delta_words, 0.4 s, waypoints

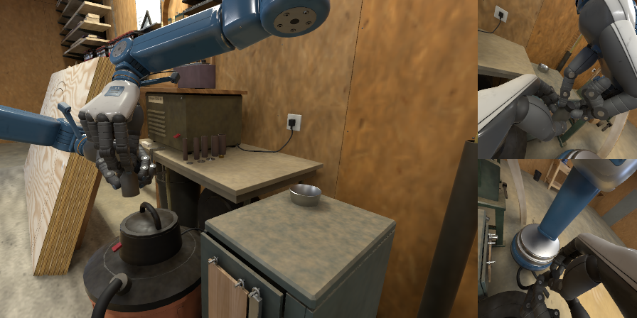R -261 168 552, 1 100 -1, -4 -1 -100, 16, tips 21 44 176, 34 82 178, 10 81 178, -15 61 79, -31 59 72. L -266 213 565, 47 41 -78, -86 0 -51, 31, tips 20 -40 177, 34 -93 178, 9 -92 177, -15 -61 80, -31 -59 72. Camera 345, 1 26 97, 100 -3 0

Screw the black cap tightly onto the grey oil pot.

R right 1 down 1 away 1 cw 36 close 14t504532488i497484494m499484492r500501499l501500500 L left 3 up 1 near 1 ccw 12 close 15t507465488i497518494m500514494r500500500l501500500
